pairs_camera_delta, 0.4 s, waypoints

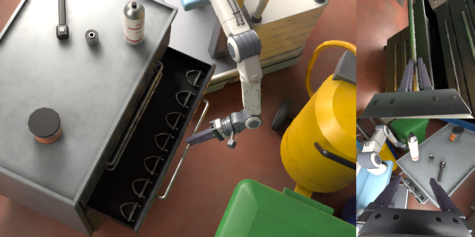R -292 -640 1762, 32 84 44, -93 37 -1, 80. L 42 83 2060, -89 36 28, -43 -49 -75, 12. Camera 1999, 7 -33 -94

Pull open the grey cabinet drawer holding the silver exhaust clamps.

R: position x=+0 y=+0 z=+0 | L: position x=+37 y=+17 z=-2 rotation rx=-0.7 ry=+0.1 rz=-0.6 grip=-12
